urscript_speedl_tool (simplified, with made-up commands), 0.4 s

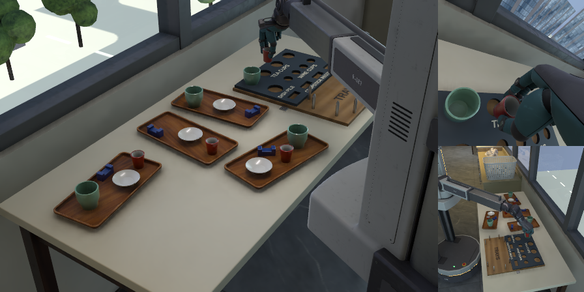R 150 817 1784, -1 100 0, -35 -1 94, 27, tips 15 25 121, 24 67 123, 6 68 123, -8 29 64, -17 31 56. Base. Camera 1755, -1 56 83, 100 2 0

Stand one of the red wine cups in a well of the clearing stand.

speedl(in_tool([-0.209, 0.001, 0.048, 0.02, 0.01, 0.15]), a=5)
rq_move(221)
set_thumb([0.000, 0.000, 0.000])
set_index([0.000, 0.000, 0.000])
set_middle([0.000, 0.000, 0.000])
set_ring([0.000, 0.000, 0.000])
set_little([0.000, 0.000, 0.000])
set_base([0.000, 0.000, 0.000])
